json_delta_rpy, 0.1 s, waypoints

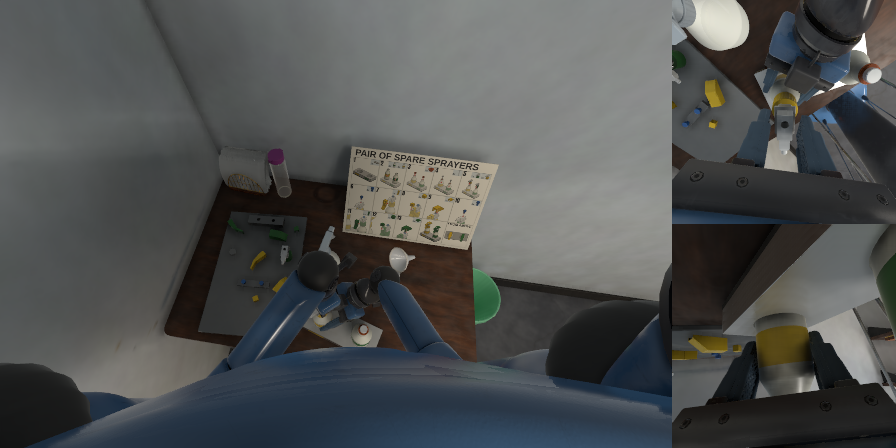R 298 13 68, -18 75 -64, -97 -24 -1, 56. L 300 10 205, 0 2 -100, -89 -45 -1, 32. Base. Camera 94 -6 990, 47 -5 -88, -10 -100 0

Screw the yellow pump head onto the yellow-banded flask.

{"right": {"position": {"x": 0.0, "y": 0.3, "z": -0.1}, "rotation": {"roll": 0.0, "pitch": -0.2, "yaw": 0.9}, "grip": 0.49}, "left": {"position": {"x": -0.2, "y": 0.4, "z": -11.2}, "rotation": {"roll": 0.0, "pitch": 0.0, "yaw": 9.0}, "grip": 0.00}, "base": {"forward": -0.2, "left": 0.0, "turn_left": 0.0}}
